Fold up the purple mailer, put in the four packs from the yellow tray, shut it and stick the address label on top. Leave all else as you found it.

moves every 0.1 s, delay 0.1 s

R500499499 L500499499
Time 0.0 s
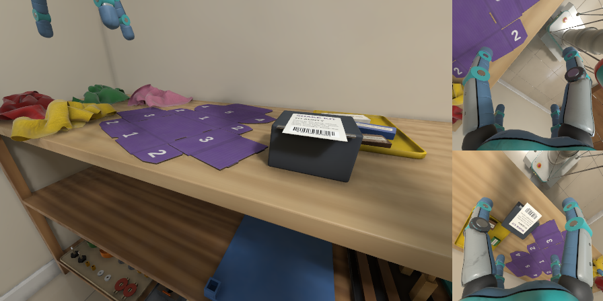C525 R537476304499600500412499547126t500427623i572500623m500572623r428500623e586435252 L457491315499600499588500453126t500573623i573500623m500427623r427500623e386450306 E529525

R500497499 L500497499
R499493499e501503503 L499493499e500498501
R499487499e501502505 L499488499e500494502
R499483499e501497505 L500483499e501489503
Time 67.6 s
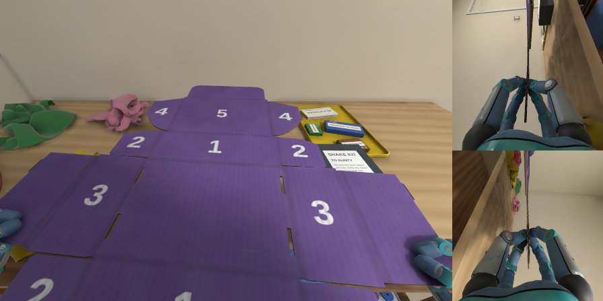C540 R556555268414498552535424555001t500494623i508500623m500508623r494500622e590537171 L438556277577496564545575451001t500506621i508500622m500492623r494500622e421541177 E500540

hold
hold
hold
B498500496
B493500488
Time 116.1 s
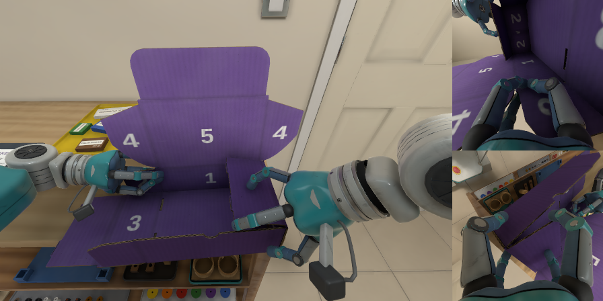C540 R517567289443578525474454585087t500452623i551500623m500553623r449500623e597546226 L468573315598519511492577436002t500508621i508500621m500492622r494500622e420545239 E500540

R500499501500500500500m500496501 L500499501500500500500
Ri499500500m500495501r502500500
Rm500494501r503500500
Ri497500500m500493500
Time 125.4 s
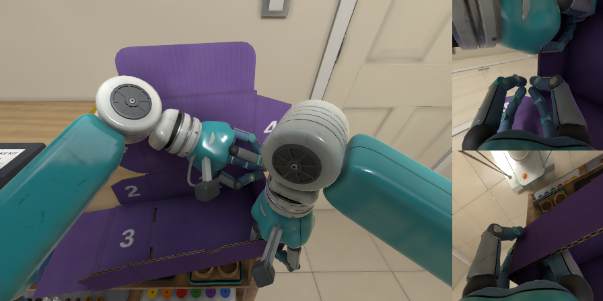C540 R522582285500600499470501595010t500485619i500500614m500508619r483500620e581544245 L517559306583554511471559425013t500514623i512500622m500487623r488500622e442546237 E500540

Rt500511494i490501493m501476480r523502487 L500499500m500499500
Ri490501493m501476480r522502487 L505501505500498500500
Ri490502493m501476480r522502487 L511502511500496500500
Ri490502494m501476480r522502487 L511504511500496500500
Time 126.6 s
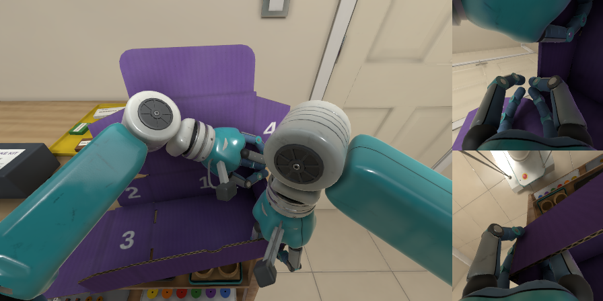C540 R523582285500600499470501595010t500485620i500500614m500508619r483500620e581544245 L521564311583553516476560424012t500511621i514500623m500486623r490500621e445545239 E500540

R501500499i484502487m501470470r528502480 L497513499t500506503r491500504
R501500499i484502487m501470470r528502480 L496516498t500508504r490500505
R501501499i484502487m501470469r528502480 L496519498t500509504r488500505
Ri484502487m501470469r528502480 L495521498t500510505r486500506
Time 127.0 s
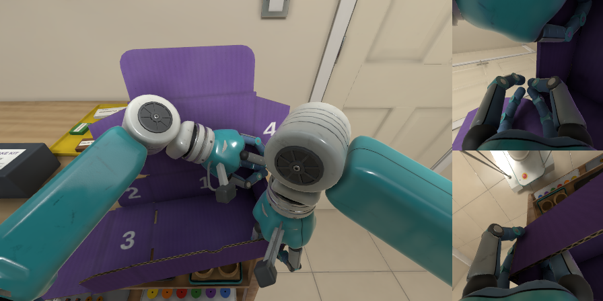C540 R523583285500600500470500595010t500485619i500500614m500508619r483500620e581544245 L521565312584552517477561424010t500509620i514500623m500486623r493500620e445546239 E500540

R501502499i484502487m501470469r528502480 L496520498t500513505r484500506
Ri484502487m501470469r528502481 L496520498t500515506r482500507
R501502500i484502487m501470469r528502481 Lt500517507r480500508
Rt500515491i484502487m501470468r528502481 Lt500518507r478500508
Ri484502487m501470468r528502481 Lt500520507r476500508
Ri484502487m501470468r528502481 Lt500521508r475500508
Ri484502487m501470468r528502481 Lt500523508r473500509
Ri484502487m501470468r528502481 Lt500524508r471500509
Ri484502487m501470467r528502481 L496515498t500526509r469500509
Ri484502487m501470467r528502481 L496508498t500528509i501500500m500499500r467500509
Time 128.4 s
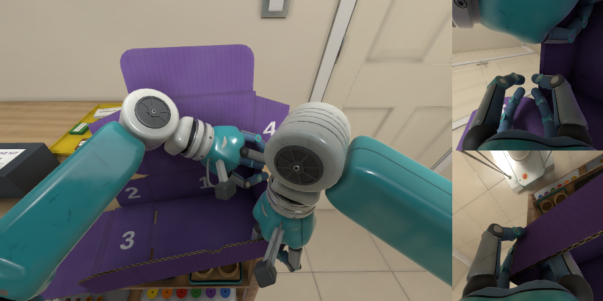C540 R523582285500600499470501595010t500485619i500500614m500508619r483500620e581544245 L521562311583553516477560423022t500521625i515500623m500485623r480500625e445545239 E500540

Ri484502487m501469466r528503481 L494492499t500512502r483500501
Ri484502487m501469466r528503482 L487493498t500493498i497500498m500503498r508500497
R501500499500501500500t500514492i484502487m501469466r528503482 L478496495t500478493i490500495m500509495r528500491
R500500499500503500500i484502487m501469466r528503482 L472498491t500473491i486500493m500514493r534500488e486505487
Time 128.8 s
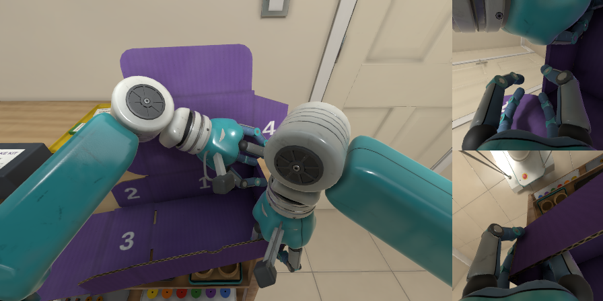C540 R523582285500600499470501595010t500485619i500500614m500508619r483500620e581544245 L519559310582554516476559423038t500536627i516500623m500484623r464500628e444546238 E500540

R499500499501504500500i484502487m501469466r528503482 L466500486500500499500t500483493i491500495m500509495r522500491
R499499499501504500500i484502487m501469465r528503482 L462501484501500498500t500498499i504500501m500497501r502500498
R499499499500505500500i484502487m501469465r528503482 L460502485501500497500t500510503i514500504m500486504r487500504
R498499499500505500500i484502487m502469465r527503482 L460503486501499497500t500509504i513500505m500488505r488500505
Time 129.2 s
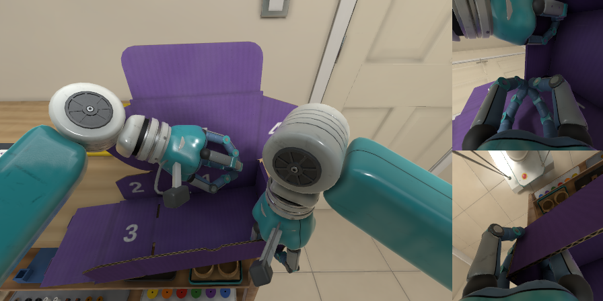C540 R523583284500600499475501597010t500485619i500500614m500508619r483500620e580545244 L505559305583553517477560423006t500511619i508500619m500492619r492500619e435549230 E500540

R498499499500505500500i484502487m502469465r527503482 L460504487501499497500t500511502i514500503m500486503r486500503
R499499499501506500500i484502487m502469464r527503482 L460504488501500497500t500504501i507500502m500494502r494500502
R499499499501505500500i484503487m502469464r527503482 L459506490501500496500t500507500i508500500m500491500r491500500e480500481
R499499499500505501500i484503487m502469464r527503482 L458508492501499496500t500502500i503500500m500496500r497500500e482499482
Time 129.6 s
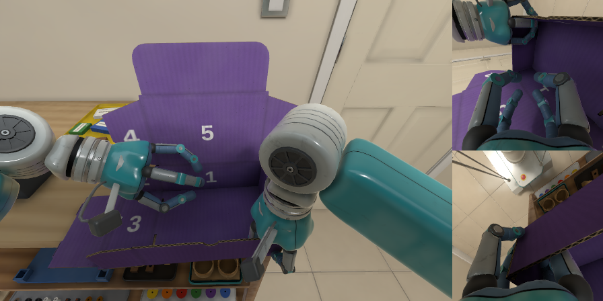C540 R522583284501600499483501599009t500485619i500500614m500508619r483500620e579545243 L487561299585549519481562424032t500523623i522500623m500478623r478500623e424550221 E500540

R499499500500504501500i484503487m502469464r527503482 L456511496501499496500t500506500i507500500m500493500r493500500e481497486
R499499500500503500500t500513492i484503487m502469464r527503482 L454513499501499495500t500502500i503500500m500497500r497500500e481496491
R499499499500502500500i484503487m502469463r527503482 L452515500501499495500t500507500i507500500m500493500r493500500e481496494
Ri484503487m502469463r527503482 L454515501501499495500t500502500i503500500m500497500r497500500
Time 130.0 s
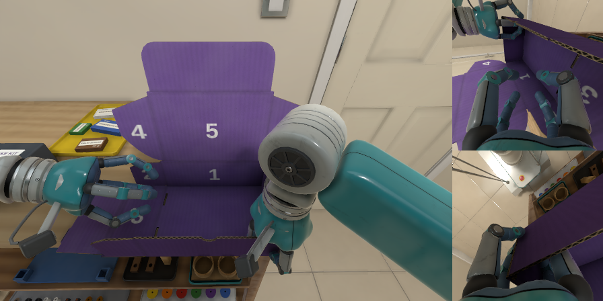C540 R522583284500600499489501599009t500485619i500500614m500508618r483500620e578545242 L467566297588543521486564425043t500528623i528500623m500472623r472500623e416549214 E500540

Ri484503487m502469463r527503482 L459513502501499496500t500506500i506500500m500494500r494500500
Ri484503487m502469463r527503483 L465511502501499497500
Ri484503487m502469463r527503483 L478506502
Rt500513493i484503487m502468463r527503483 L492501500500500499500
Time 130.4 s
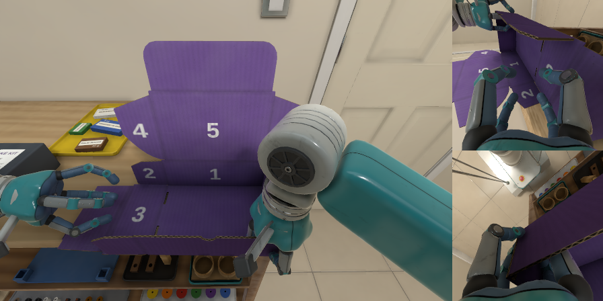C540 R522583284500600499490501599009t500485619i500500614m500508618r483500620e578546242 L449572298590537523492566425053t500534623i533500623m500467623r467500623e409547214 E500540

Ri484503487m502468462r527503483
Ri484503487m502468462r527503483
R500499500i484503487m502468462r527503483
Ri484503487m502468462r527503483
Ri484503487m502468462r527503483 L501499500
Ri484503487m502468461r527503483 L501500499
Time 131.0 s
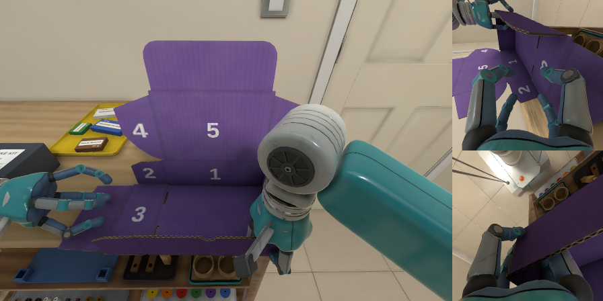C540 R522583284500600499490501599009t500485620i500500614m500508618r483500620e578546242 L447573298591536523492566425056t500535623i535500623m500465623r465500623e408546215 E500540

Ri484503487m502468461r527503483
Ri484503487m502468461r527503483 L501499499
Ri484503487m502468461r527503483
Ri484503487m502468461r527503483 L500499500
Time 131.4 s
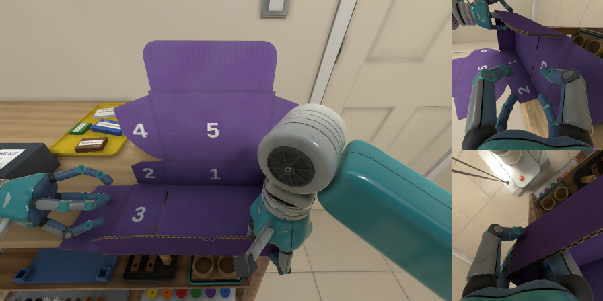C540 R522583284500600499490501599009t500485620i500500614m500508618r483500620e578545242 L447573298591536523492566425056t500535623i535500623m500465623r465500623e408546215 E500540

R500499499i484503487m502468461r527503483
R499499497i484503487m502468461r526503484
R498499495t500509495i487503490m502471467r522504487
R499498496t500505497i491503494m501474474r517504491
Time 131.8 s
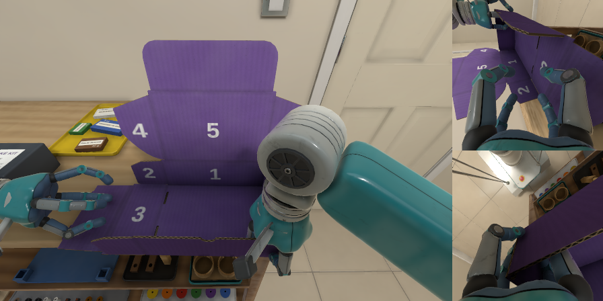C540 R521583283500600499490501599009t500485620i500500614m500508618r483500620e578546241 L447573298591536523492566425056t500535623i535500623m500465623r465500623e408546215 E500540

Rt500503499i495502497m501483487r511502496
R500498500t500501499i499500499m500496498r502500499
R500497501501501500500t500499500i501500500m500501500r499500500
R500497501501502500500t500498500i503500500m500502500r498500500
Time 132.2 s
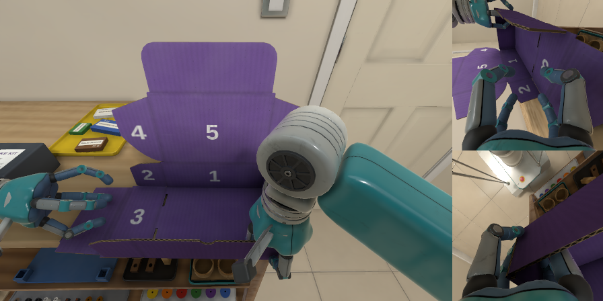C540 R521582283500600499490501600012t500484620i501500614m500509619r482500621e578546241 L447573298591536523492566425056t500535623i535500623m500465623r465500623e408546215 E500540

R500497501500503500500t500501499i501500500m500499499r501500499
R500497500500503500500t500500499i502500500m500500499r500500499
R500497501500503500500t500494500i512500503m500509500r494500500
R500497501500503500500t500486502i526500507m500519502r488500501
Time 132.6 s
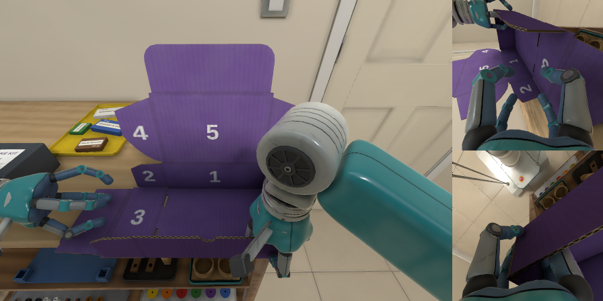C540 R521582283500600499494501600016t500482620i502500614m500511619r480500621e577546241 L447573298591536523492566425056t500535623i535500623m500465623r465500623e408546215 E500540

R500496501500503500500t500488503i525500508m500520503r488500502
R500496501501503500500t500489502i522500506m500519503r489500502
R500497501501503500500t500495501m500510502r495500501
Rr498500501
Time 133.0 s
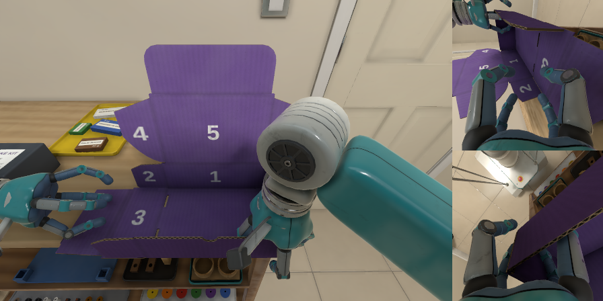C540 R521581284500600500499500600049t500468622i528500622m500531622r467500623e576546241 L447573298591536523492566425056t500535623i535500623m500465623r465500623e408546215 E500540

Ri504500501m500501501
hold
hold
R501482500t500498500i502500500m500501500r499500500
R500463502t500497500i504500500m500503500r497500500e515485534
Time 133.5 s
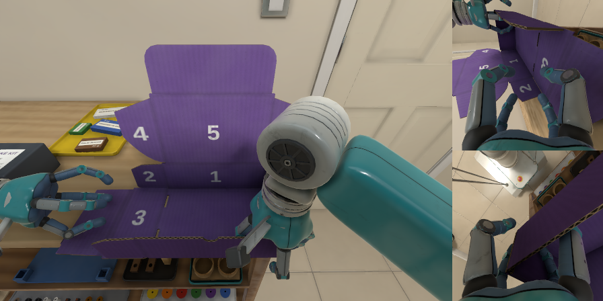C540 R521580284500600499500501600054t500467623i533500623m500534623r466500623e576546241 L447573298591536523492566425056t500535623i535500623m500465623r465500623e408546215 E500540

R500452504i503500500e531468563
R502452505499498500500t500496500i504500500m500504500r496500500e529458566
R498466507499492500500i503500500e516462550
R492483509500486500500t500496500i504500500m500504500r496500500e505470535
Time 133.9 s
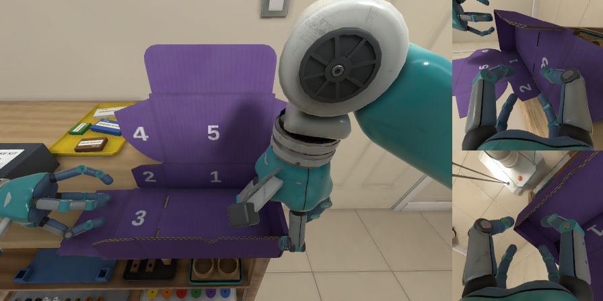C540 R521560286500600500497500600061t500463623i537500623m500537623r463500623e585534261 L447573298591536523492566425056t500535623i535500623m500465623r465500623e408546214 E500540

R490493511500482500500t500496500i504500500m500504500r496500500e501473529
R490498512499481500500t500496500i504500500m500504500r496500500e500471528
R490500512499481500500t500496500i504500500m500504500r496500500e499470526
R490500512500482500500t500496500i504500500m500504500r496500500e496476520
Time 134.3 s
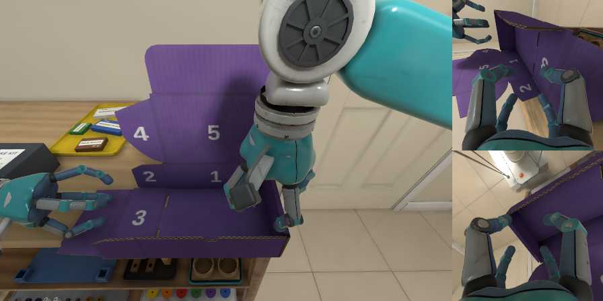C540 R517558291500600499470501595069t500459623i541500623m500541623r459500623e586521276 L447573298591536523492566425056t500535623i535500623m500465623r465500623e408546215 E500540

R490500512500482500500i504500500m500504500r496500500
R489500511500482501500t500497500i504500500m500504500r496500500
R489501511500482501500t500496500i505500500m500505500r495500500
R490504510500483500500
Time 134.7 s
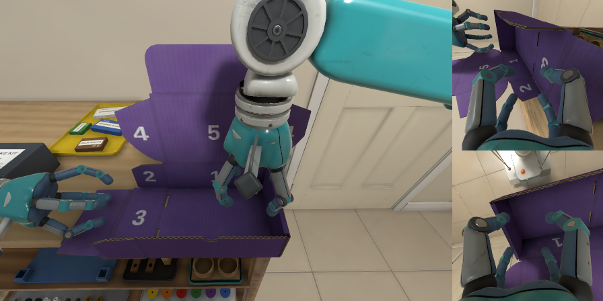C540 R512559296500600499445501583077t500455623i545500623m500545623r455500623e583513283 L447573298591536523492566425056t500535623i535500623m500465623r465500623e408546215 E500540

R492509508500486500500t500495501i506500500m500506500r495500500
R495514506500490500500i504500500m500504500
R497518503500494500500t500494500i506500500m500506500r494500500
R499520500t500497500i504500500m500504500r496500500 L500499502i501500500r499500500
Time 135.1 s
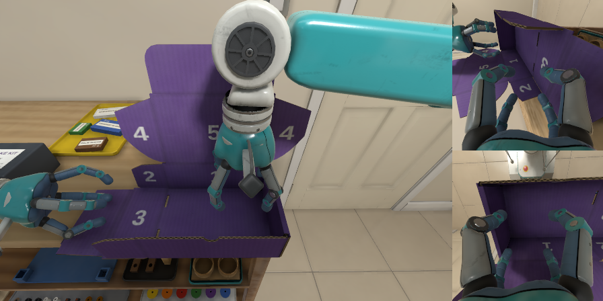C540 R509564300501600499430501571087t500450623i550500623m500550623r450500623e579512284 L447573298591536523492566425056t500535623i535500623m500465623r465500623e408546215 E500540

R500522499t500494500i506500500m500506500r493500500 L500499512
R500523499t500497500i503500500m500503500r497500500 L501500525500500499500t500501500i502500500m500498500r498500500
R500523500t500494500i506500500m500506500r493500500 L503502535500500500500
R500522500t500498500i503500500m500503500r498500500 L506502538499500502500t500502500
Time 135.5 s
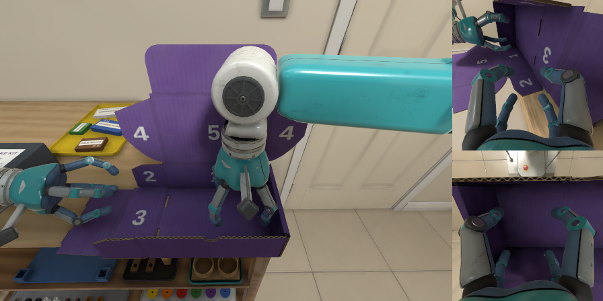C540 R509574300501600499429501571098t500444623i555500623m500555623r445500623e578515282 L447573306591535522493566425057t500535623i536500623m500465623r464500623e408546221 E500540

R500519499t500495500i505500500m500505500r495500500 L515502530
R500516499 L524502519500499499500
R501514499 L527502507501499497500
R501512499 L525501500502500497500
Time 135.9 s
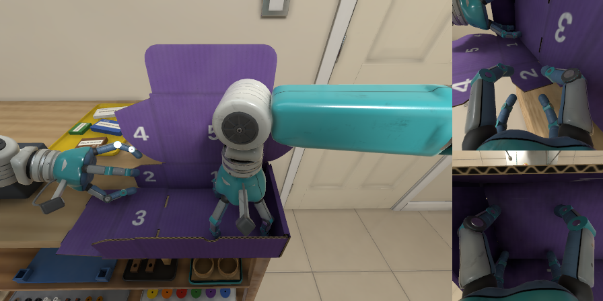C540 R509583300501600499429501571107t500440623i560500623m500560624r440500624e577519279 L455575318591535522493566425060t500537623i536500623m500464623r464500623e411545234 E500540

R501509498m500501500 L515501498501500498500
L505500499
Rm500502500
hold
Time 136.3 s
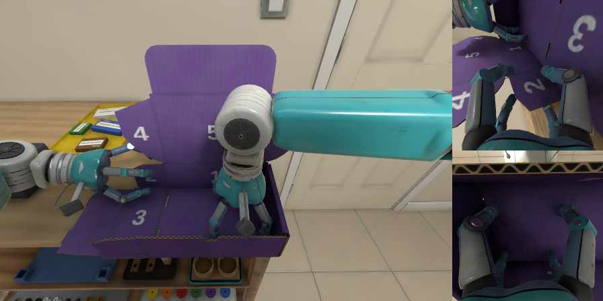C540 R508584300499600501429499571107t500439623i560500623m500560623r439500623e577520279 L461575317592533523495567426060t500537623i536500623m500464623r464500623e415546234 E500540

hold
hold
Rm500503500 L499499501
Ri501500501 L498500501
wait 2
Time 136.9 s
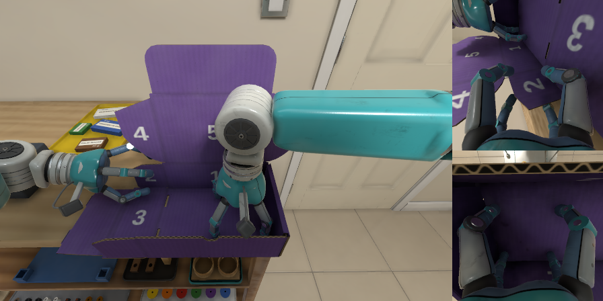C540 R508584300499600501429499571107t500439623i560500623m500560623r439500623e577520279 L460576317592533523495567426060t500537623i536500623m500464623r464500623e415546234 E500540

Rm500503500
Ri502500500
Rm500503500 L499498493500500498500
R501507499 L498496479501500496500
Rm500504500 L501496470501500495500
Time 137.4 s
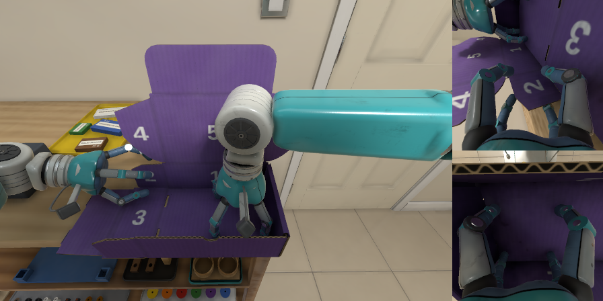C540 R508584300499600500429499571108t500439623i560500623m500560623r439500623e577520279 L460575315592531523496567426060t500537623i536500623m500463623r464500623e415546233 E500540

L506496470
L513496474
Ri503500500 L519497478500500500500
L524498484r503500500
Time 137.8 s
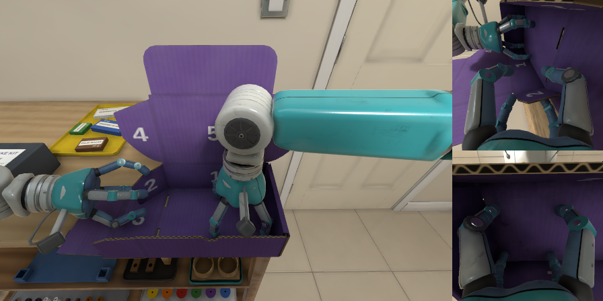C540 R508584300499600500429499571108t500439623i560500623m500560623r439500623e577520279 L464574303593528524498568427061t500537623i536500623m500463623r461500623e417549220 E500540

L528498490e518503490
L529499497r504500499
Rm500505500 L529500505
L527501512r504500499
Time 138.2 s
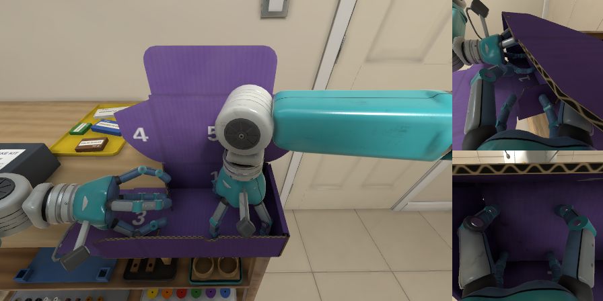C540 R508584301499600500429499571108t500439623i560500623m500560623r439500623e577520279 L476573299593528524499568427061t500537623i536500623m500463623r463500623e423550215 E500540

L524501518
L517501516
Ri504500500m500505499 L507500509r500500501
Lr499500501
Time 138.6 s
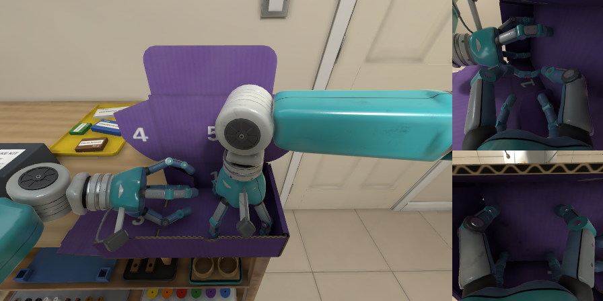C540 R508584300499600501429499571108t500439623i560500623m500560624r439500623e577520279 L485574305593528524498568427061t500537623i536500623m500463623r466500622e428550221 E500540

Lr498500501
Rm500500499 L500491500
Rm500497500 L500476500r497500501
L497464498500501500500r497500501
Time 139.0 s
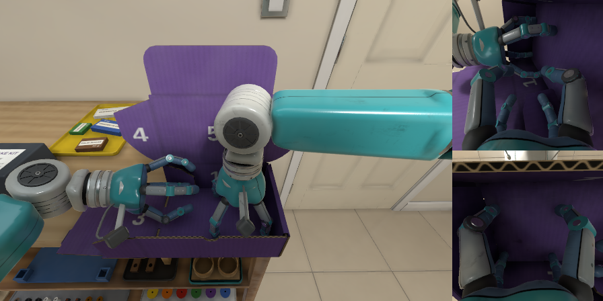C540 R508584300499600500429500571112t500439623i560500623m500564623r439500623e577520279 L485571305593528524498568427061t500537623i536500623m500463623r465500623e429550221 E500540

L494458494500502500500r497500500
Ri504500500m500497501 L486464483500504500500t500502500i502500500m500498500r495500500e489500491
L474477468500508500500r497500500
L466487459500510499500t500503500i504500500m500497500r497500500
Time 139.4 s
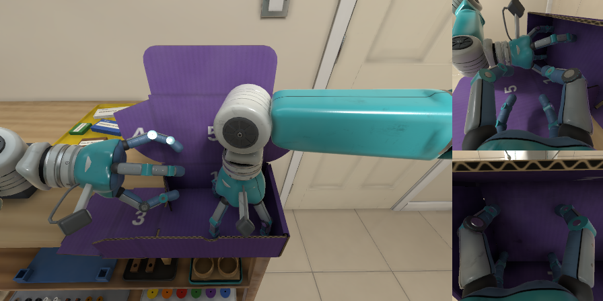C540 R508584300500600500429500571111t500439623i561500623m500563623r439500623e577519279 L480555299594528519495568427062t500538623i537500623m500462623r461500624e425550219 E500540

Rm500496501 L463491458500511499500
L467497462500511500500t500503500i504500500m500497500r498500499
L472506469500509500500
Rm500495501 L480517481500506499500r499500500
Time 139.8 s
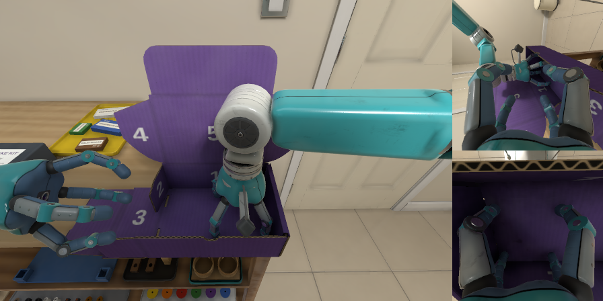C540 R508584301499600500429500571111t500439623i561500623m500563623r439500623e577520279 L465553281596528504483568429067t500541623i541500623m500460623r459500623e413548209 E500540

L491530496r499500500
L498536506500501500500e507502506
Rm500494501 L501535508
L498525515
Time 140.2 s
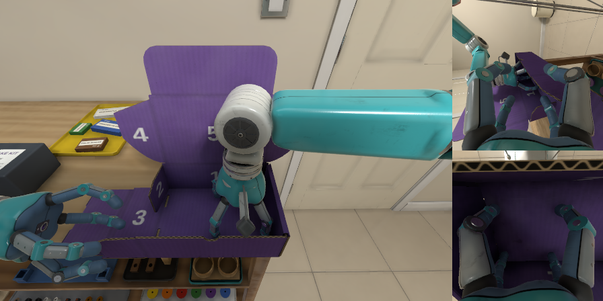C540 R508584301499600500429500571110t500439623i561500623m500562623r439500623e577520279 L462567279596527500481568429069t500541623i542500623m500459623r458500623e411547207 E500540

L493511529
Rm500494501 L495500536
L503498533
L511498526
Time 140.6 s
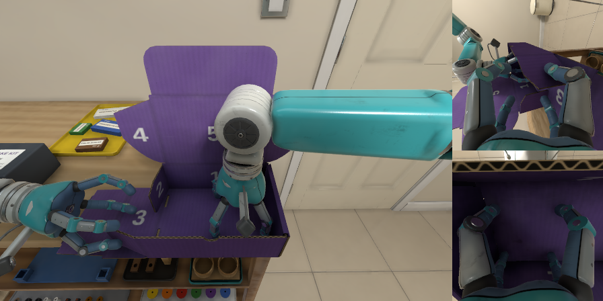C540 R508584301499600500429500571109t500439623i561500623m500561623r439500623e577520279 L460571291596527500481568429071t500543623i542500623m500459623r458500623e411547218 E500540

L517498521
Ri505500499 L522499516t500498500
L526499511
Rm500494502 L527499504t500497500
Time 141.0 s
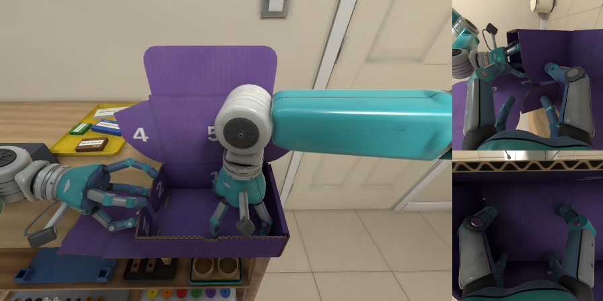C540 R508584301499600500429500571109t500439623i561500623m500561623r439500623e577520279 L468571300596528500480568429071t500543623i542500623m500459623r458500623e415547227 E500540

L527499498
Ri502500500 L526500491
Rt500501500 L523499485
Ri497500501 L516499485
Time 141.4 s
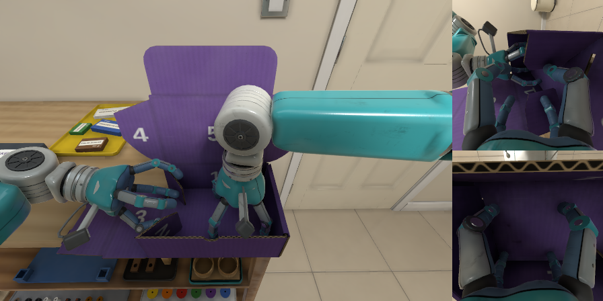C540 R508584301499600501430499571109t500438623i565500623m500560623r439500623e577520279 L480571298596528500480568429068t500540623i542500623m500459623r458500623e420548227 E500540

Ri496500501
Lt500501500
Rt500502500i495500500
Ri494500500r501500500 L500491500
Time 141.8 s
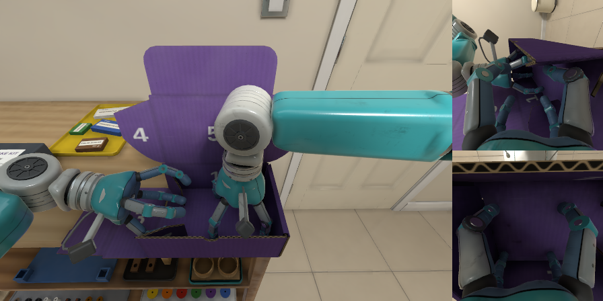C540 R508584301499600501430498571109t500438623i564500623m500560623r439500623e577520279 L483571295596528500481568429068t500540623i542500623m500459623r459500623e422549223 E500540

R501506498498499498500i494500501 L500474500t500502500
Ri495500501m500496501 L494463496500497500500t500503500i501500500m500498500r498500500e498501489
Ri495500501 L483463488500491500500t500504500
L470473477499484500500t500506500i504500500m500496500r496500500
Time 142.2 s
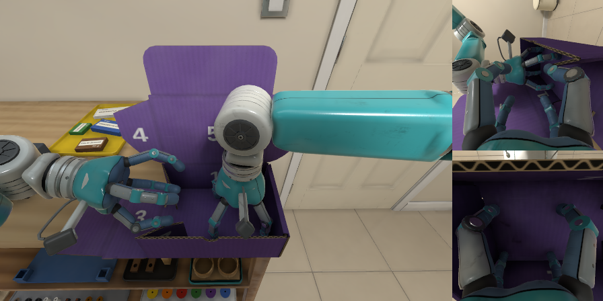C540 R508584301499600501429498571108t500439623i562500622m500560623r439500623e577520279 L481560293596528504483568429070t500542623i542500623m500458623r458500623e421549221 E500540

Rt500502500 L458488469499477501500t500503500
Rt500502501i494500502 L451499464500474501500t500504500i505500500m500495500r495500500
L449504463500474501500t500502500e513482422
L452513468500477501500t500503500i503500500m500496500
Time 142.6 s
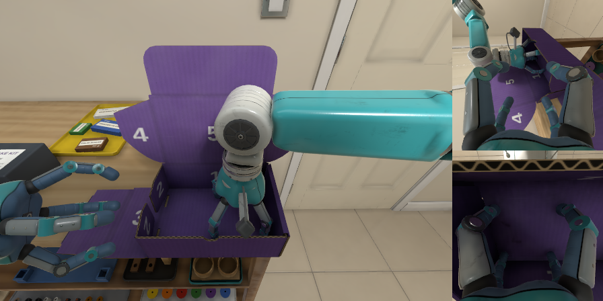C540 R508584301499600501429499571107t500439623i562500623m500560623r439500623e577520279 L462555280588530537508567427079t500547623i546500623m500454623r454500623e420547193 E500540

Ri494500502 L457526475500483501500i502500500m500498500r498500500
L464533482500491500500
Ri493500501m500497501 L473535489
L481531494499499500500
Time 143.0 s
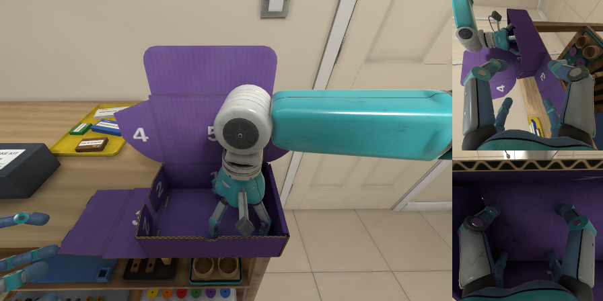C540 R508584301499600500429499571107t500440623i562500623m500560623r439500623e577520279 L444567270578531555523568430084t500549623i548500623m500452623r452500623e424540174 E500540

Ri493500501 L486525497
Rr502500500 L491516498500500500500
Rt500501500m500497502r502500501 L496506499
hold
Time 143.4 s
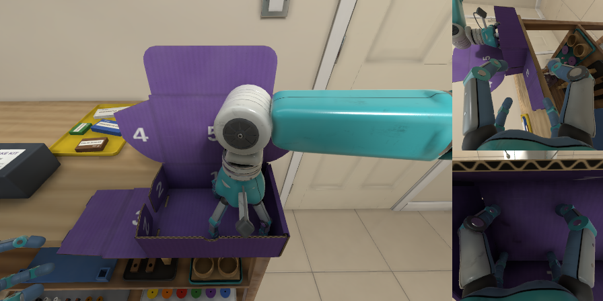C540 R508584301499600500429499571107t500440623i561500623m500560623r439500623e577520279 L438577269578531555523567430084t500549623i548500623m500452623r452500623e422540175 E500540

Rm500498502
R502507498
Rm500498501 L500505502
L501515503
